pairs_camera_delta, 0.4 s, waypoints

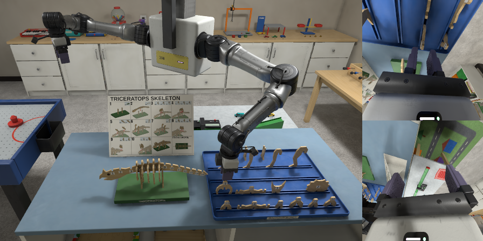R -581 -310 1221, 0 85 53, -53 -45 72, 94. L 176 207 961, 0 84 54, 4 54 -84, 24. Base. Camera 813, 0 -84 -53

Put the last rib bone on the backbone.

R: position x=+0 y=+0 z=+0 | L: position x=+0 y=+36 z=+23 rotation rx=+0.0 ry=-0.4 rz=-0.3 | base forward=+0 left=+0 turn_left=+0.0
